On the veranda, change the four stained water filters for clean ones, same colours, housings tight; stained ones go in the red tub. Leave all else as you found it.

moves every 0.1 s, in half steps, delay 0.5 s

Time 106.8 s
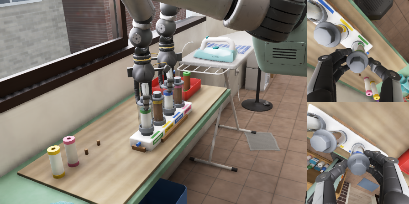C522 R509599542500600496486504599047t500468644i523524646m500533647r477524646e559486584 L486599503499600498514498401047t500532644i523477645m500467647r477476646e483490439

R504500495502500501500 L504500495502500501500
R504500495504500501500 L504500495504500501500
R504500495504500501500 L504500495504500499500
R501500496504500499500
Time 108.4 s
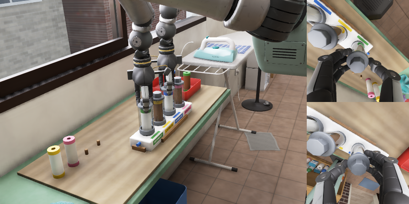C522 R509601541500600500492500600047t500469644i523524646m500533647r477524646e557487582 L486600502500600501508501400047t500532644i523477645m500467647r477476646e482491437

R502502499500604500500 L504502499498604499500e501502511
R502502501498606499500 L504502499499606502500
R502500501498606499500 L504502499499606502500e500502506
R504500501500606500500 L505502497498606501500e500504508
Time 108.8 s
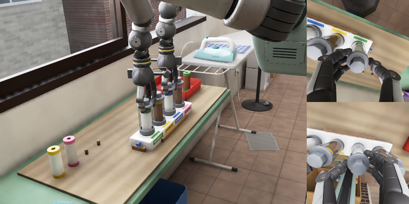C522 R509601541500600500532500595047t500469644i523524646m500533647r477524646e557490583 L486600501500600500468500405047t500532644i523477645m500467647r477476646e483489438

R504500501500604500500 L504500499498606501500
R504500501500604500500 L502500499499606502500e498506506
R504500501500606500500e499508502 L502502499499606502500
R504500501500604500500e499498498 L502500499499604502500e502498507
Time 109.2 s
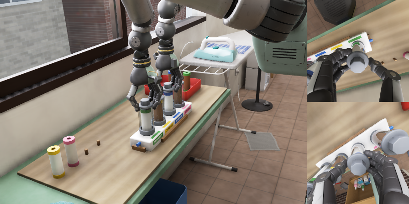C522 R508602541501600500589500546047t500468644i523524646m500533647r477524646e557495586 L486600501500600501412500453047t500532644i523477645m500467647r477476646e484488439

R504500501500602500500 L502500499499604502500e497508503
R504500501498604499500e500500500 L501500498499606502500
R504500501500604500500 L501500498501604502500e498508501
R504500501500606500500e498508499 L501500498501604502500t500466487m500528491r500518494
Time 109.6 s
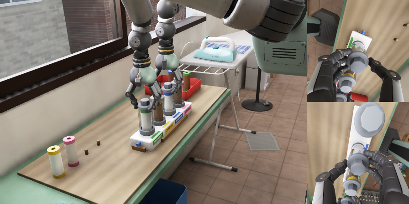C522 R508602541500600500595500470047t500468644i523524646m500533647r477524646e558501588 L486601502501600500404501529047t500532644i523477645m500467647r477476646e484488439

R504500501500604500500e499500498 L500502500502602501500e501500504
R504500501500602500500 L500500500500602500500e498508501
R504500499498604499500e499498498 L499500502502604501500
R504500499498606499500e501498498 L499502502502606501500e499504504
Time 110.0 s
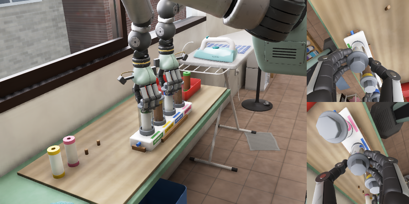C522 R509602541500600500547499412047t500468644i523524646m500533647r477524646e558500588 L486601502501600499453501588047t500532644i523477645m500467647r477476646e484487440

R504500499500602500500e498506499 L499500502502604501500e498508499
R504500499500598500500e499500498 L499500502502600501500
R504500499500584500500 L499500504502584501500
R504500501500562500500 L501500504502560501500e496510499
